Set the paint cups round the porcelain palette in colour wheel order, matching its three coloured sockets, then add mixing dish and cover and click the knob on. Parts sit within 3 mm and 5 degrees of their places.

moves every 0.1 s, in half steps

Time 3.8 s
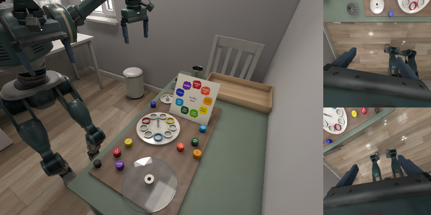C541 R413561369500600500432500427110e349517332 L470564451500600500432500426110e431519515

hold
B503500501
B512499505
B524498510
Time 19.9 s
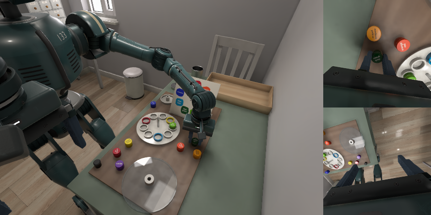C541 R456561281500600500450500413110e388528256 L536637355500600500406500534028e501576421

L500488500
L498476502500498500500
L483466507500490500500
L461464514500482500500
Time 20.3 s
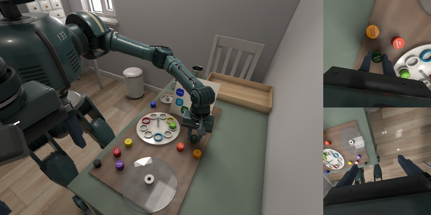C541 R456561281500600500450500413110e388528256 L533632356500600500405500530028e501575422

L435466521500476500500
L418470529500476500500
L411478533500476502500
L413488532500476502500
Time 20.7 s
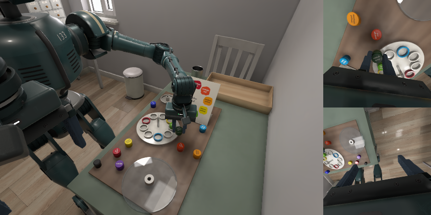C541 R456561281500600500450500413110e388528256 L516626361501600500401501513028e501575433

L433502525500476502500
L453510516500478502500
L476510508500486502500
hold
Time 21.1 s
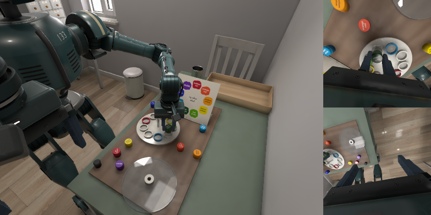C541 R456561281500600500450500413110e388528256 L508628364500600500400500500028e500578439

hold
hold
L500512500
L500524498
L498528498
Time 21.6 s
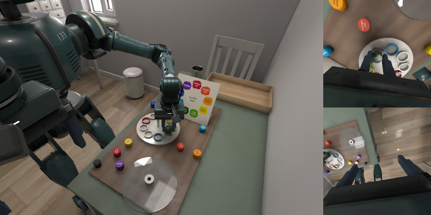C541 R456561281500600500450500413110e388528256 L508630364500600500400500500028e499579439

L498522500
L500518500
L500514500e500498498
L500508500
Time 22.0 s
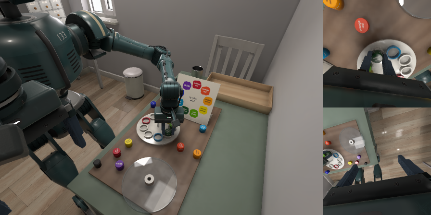C541 R456561281500600500450500413110e388527256 L508634364500600500400500500028e499580438

L500502500500500500509
hold
L500498500
L500488500
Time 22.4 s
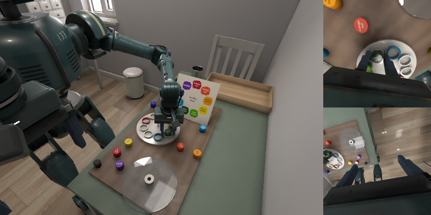C541 R456561281500600500450500413110e388527256 L508634364500600500400500500037e499580438

L504476499500498498506
L516472487500496498500
L531474473500492500500
L548480455500490500500
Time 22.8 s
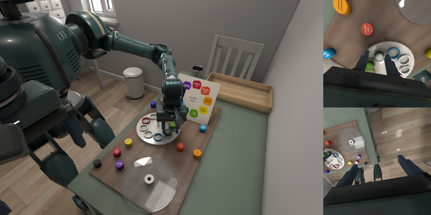C541 R456561281500600500450500413110e388527256 L511629361500600500400500497043e500578435

L562486444500490500500
L570492437500490500500
L569496439500490500500
L567502440500492498500
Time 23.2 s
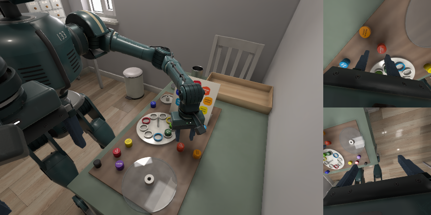C541 R456561281500600500450500413110e388527256 L525627349499600500401500490043e501575420

L562508446500492498500
L548514457500490498500
L533518473498490498500
L518514487
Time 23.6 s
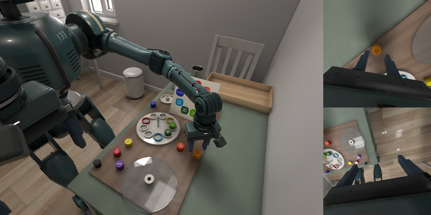C541 R456561281500600500450500413110e388527256 L535630340500600500401500483043e499574406

hold
hold
hold
L498512500
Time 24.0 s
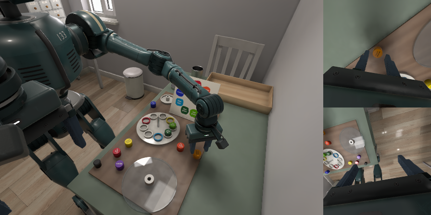C541 R456561281500600500450500413110e388527256 L536630340500600500402500482043e499574405

L496524499
L498530502
L500528500
L500520500
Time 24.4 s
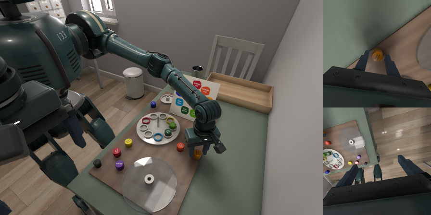C541 R456561281500600500450500413110e388527256 L535636340500600500402500482043e498576405

L500512500
hold
L500502500
L500500500500500500482
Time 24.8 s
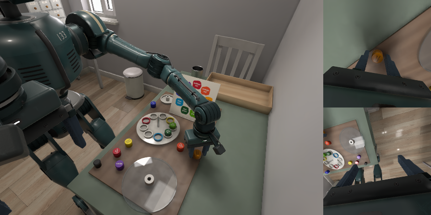C541 R456561281500600500450500413110e388527256 L535637340500600500402500483043e497577404

hold
hold
hold
L500498498
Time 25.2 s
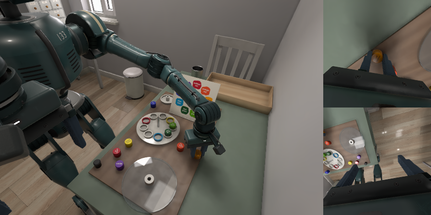C541 R456561281500600500450500413110e388527256 L536637340500600500402500482028e497577404

L500488500
L498476502
L489466518500496500500e515486529
L477464537500494500500
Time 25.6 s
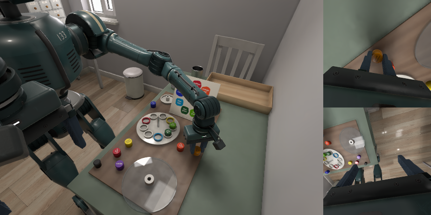C541 R456561281500600500450500413110e388527256 L534632342501600500402501481028e499575407

L463466561500494500500
L453472575500494502500
L449478585500492502500
L447482586500492502500
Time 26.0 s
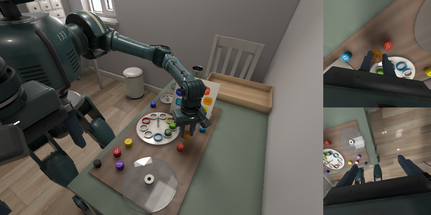C541 R456561281500600500450500413110e388527256 L524626358501600500403501476028e501576426

L444486588502494502500
L444490590502494502500e487492597
L446494590500492502500
L444498588500492502500
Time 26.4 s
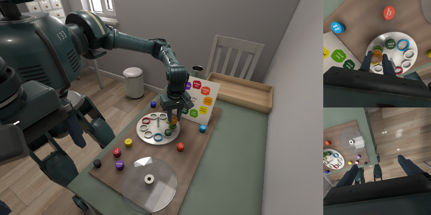C541 R456561281500600500450500413110e388527256 L513624376501600499404500471028e499575447

L447504584502494500500
L452508579502494500500
L463516561500494502500
L475522540500494502500
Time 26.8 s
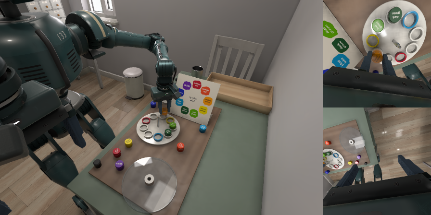C541 R456561281500600500450500413110e388527256 L504626391501600500406500467028e492573464

L489516518
hold
hold
L498512500
L498522500
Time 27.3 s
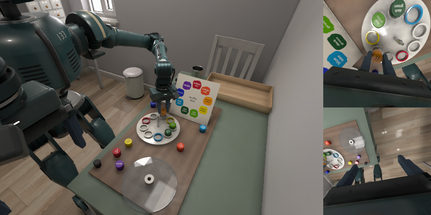C541 R456561281500600500450500413110e388527256 L503629392500600500406500466028e491573466

L498524500
L500520500
L500518500
L500514500
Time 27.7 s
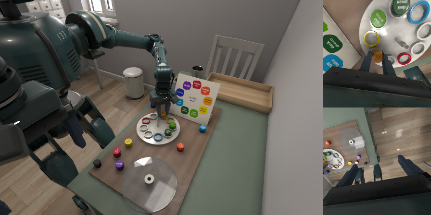C541 R456561281500600500450500413110e388527256 L503633392500600500406500466028e490575466

L500510500
L500504500500498500509
hold
L500496500
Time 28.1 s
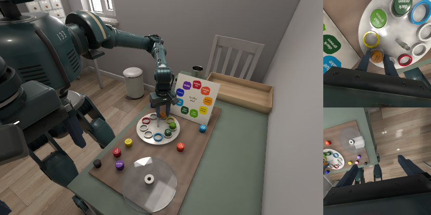C541 R456561281500600500450500413110e388527256 L503634392500600500406500465037e490575466

L500488500
L499478504500500500506
L493472519
L482470535
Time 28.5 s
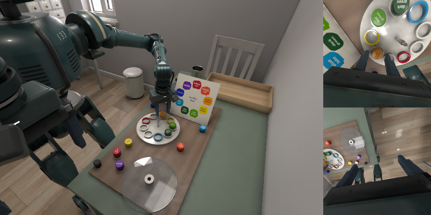C541 R456561281500600500450500413110e388527256 L502631394500600500406500465043e490573468

L470476558
L463486575
L460496580
L463504575
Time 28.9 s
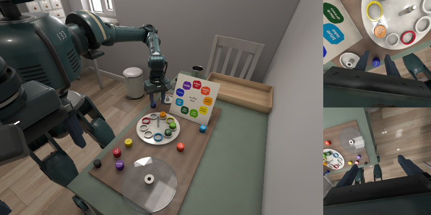C541 R456561281500600500450500413110e388527256 L495627408501600500406501465043e481565481

L470514558
L481518537
L491514517
hold
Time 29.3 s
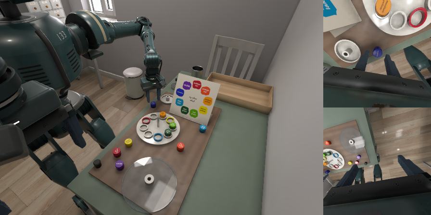C541 R456561281500600500450500413110e388527256 L490630417501600500406501465043e475559488

hold
hold
L500512500
L500526500
L498532500
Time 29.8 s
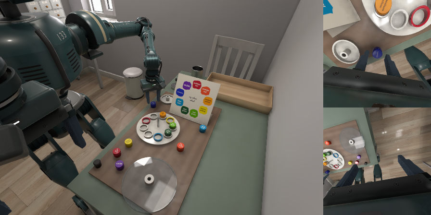C541 R456561281500600500450500413110e388527256 L490633417500600500406501465043e475560488

L500528500
L500520500
L500512500
L500506500
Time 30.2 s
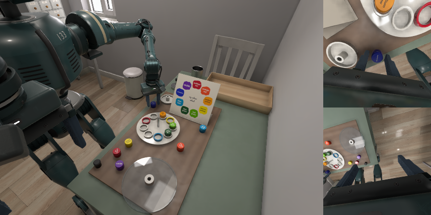C541 R456561281500600500450500413110e388527256 L490637417500600500406500465043e475562487

hold
hold
L500498500500500500482
hold
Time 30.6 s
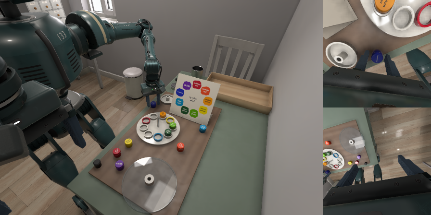C541 R456561281500600500450500413110e388527256 L490638417500600500406500465040e475562487

hold
hold
hold
L500490500
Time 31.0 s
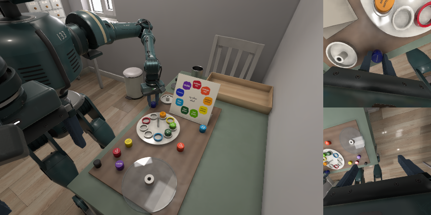C541 R456561281500600500450500413110e388527256 L490637417500600500406500465029e475562487

L501476496
L500464476500498500500
L496458453500494500500
L495454424500492500500e552534444
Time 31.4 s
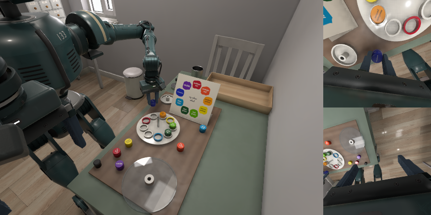C541 R456561281500600500450500413110e388527256 L490630410500600500407501463029e478563485

L494456406500492500500e564546420
L496460396500492500500e567548402
L494466393500492500500
L494474391500492500500
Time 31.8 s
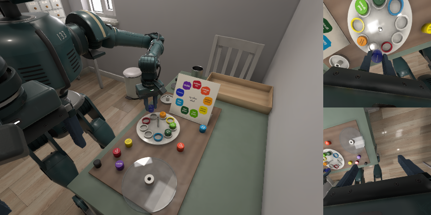C541 R456561281500600500450500413110e388527256 L489621388500600500410501457029e492572465

L493484389500492500500
L492502391500492500500
L493520401498492500500
L495536434498492500500
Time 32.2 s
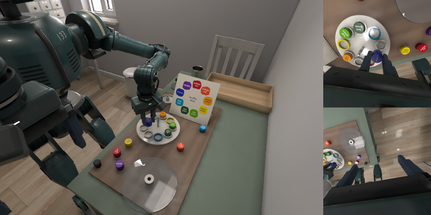C541 R456561281500600500450500413110e388527256 L487623366500600501412500452029e499579441

L498544467498494500500
L500532490498496500500
hold
hold
hold
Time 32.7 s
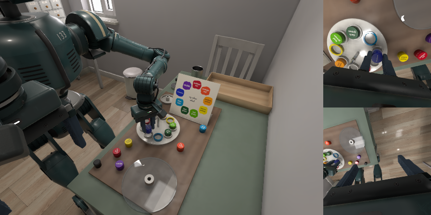C541 R456561281500600500450500413110e388527256 L487628364500600500414500450029e498583438

L500510500
L498520500
L498524500
L498520500
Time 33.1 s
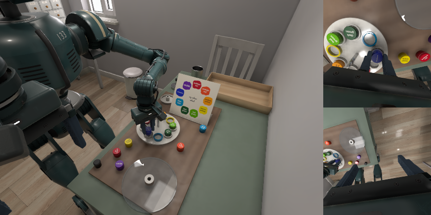C541 R456561281500600500450500413110e388527256 L487631364500600500414500450029e497584438

L500518500
L500514500
L500510500
L500504500500500500510
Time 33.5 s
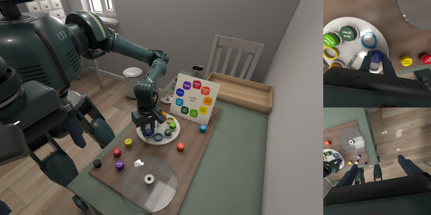C541 R456561281500600500450500413110e388527256 L487634364500600500414500450029e496585438

L500500500
L500496500
L500486500
L498478498500500500504
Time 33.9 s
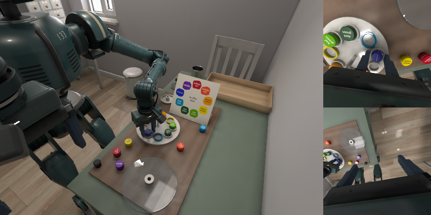C541 R456561281500600500450500413110e388527256 L487633364500600500414500450039e497585438

L487474480e509488473
L473474457
L457478434
L446486422
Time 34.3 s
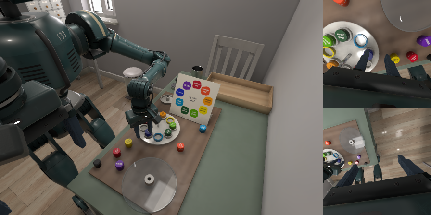C541 R456561281500600500450500413110e388527256 L482628356500600500413500450043e498584428

L442492413
L442498413
L442502413
L447508420
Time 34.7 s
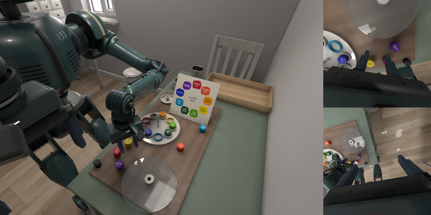C541 R456561281500600500450500413110e388527256 L470627338500600500414500450043e494586407

L458514438
L473518459
L487512480
hold
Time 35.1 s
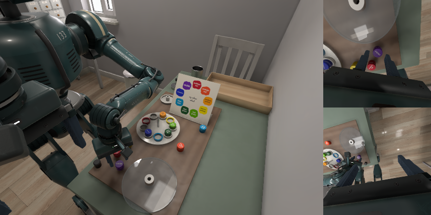C541 R456561281500600500450500413110e388527256 L463630328500600501414501450043e489588397

hold
L500500500
L500502500
L500514500
L500524500
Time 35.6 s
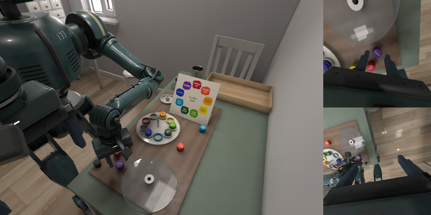C541 R456561281500600500450500413110e388527256 L463631328500600500414500450043e489588397

L500530502
L500528500
L500522500
L500512500
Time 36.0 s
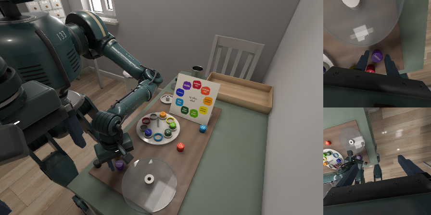C541 R456561281500600500450500413110e388527256 L463637328500600500413500450043e488590398

hold
L500502500
L500500500500500500483
hold
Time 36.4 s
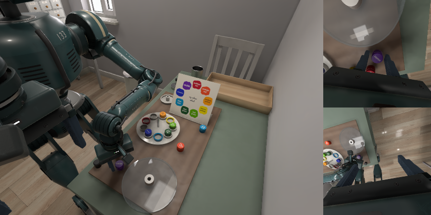C541 R456561281500600500450500413110e388527256 L463638328500600500414500450037e488591398

hold
hold
L500498500
L500488500
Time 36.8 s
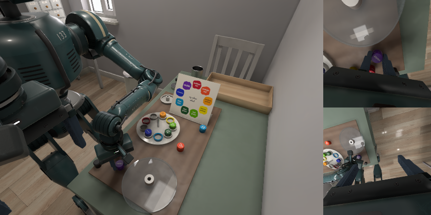C541 R456561281500600500450500413110e388527256 L463637328500600500413500450028e488591398

L502476502e510484500
L507466517
L514462537
L524462559
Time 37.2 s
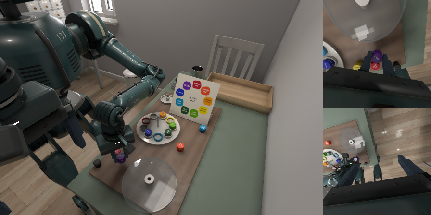C541 R456561281500600500450500413110e388527256 L465630333500600500413500450028e491587400

L533468579e542466574
L537476590e541462590
L537482594e530474598
L537486594
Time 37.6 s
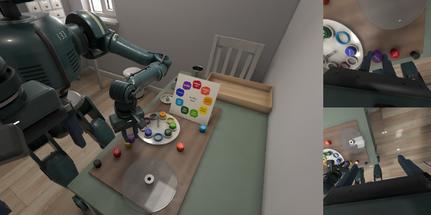C541 R456561281500600500450500413110e388527256 L473625352500600500413500450028e499582418

L539492594
L537500590
L535508583
L526516563
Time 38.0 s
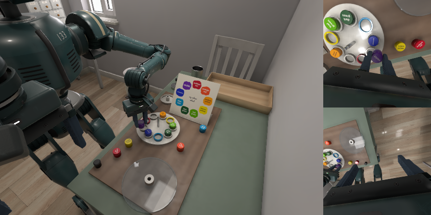C541 R456561281500600500450500413110e388527256 L480625370500600500414500450028e499579440

L515522541
L507516519
hold
hold
hold
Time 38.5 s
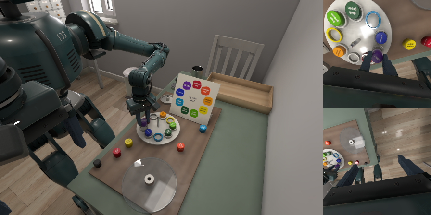C541 R456561281500600500450500413110e388527256 L481628374500600500413500450028e497579447

L500512498
L498524498
L498526500
L500520500
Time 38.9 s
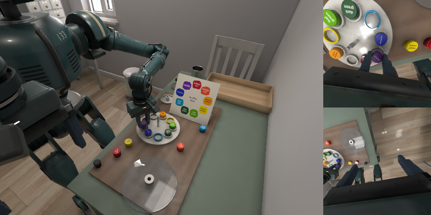C541 R456561281500600500450500413110e388527256 L481632373500600500414500450028e497580447

L500518500
L500516500
hold
L500504500500500500509
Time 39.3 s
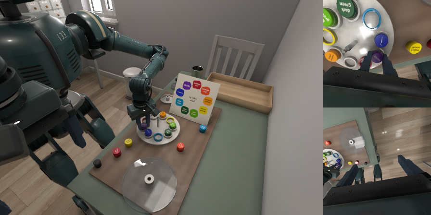C541 R456561281500600500450500413110e388527256 L481635374500600500414500450028e496582447

L500502500
L500498500
L498488500
L498476498500500500506
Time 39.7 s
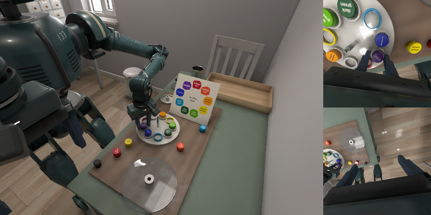C541 R456561281500600500450500413110e388527256 L481634374500600500414500450037e496581447

L489468484500504500500
L475466467500508500500
L461472445500510500500
L447480428500510500500e510506404
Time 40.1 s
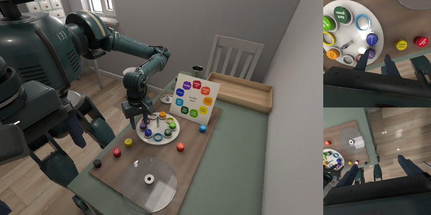C541 R456561281500600500450500413110e388527256 L476627367500600500411500454043e498581438

L440492421500508500500
L441500419500508500500
L442508421500510500500
L445512428500510500500
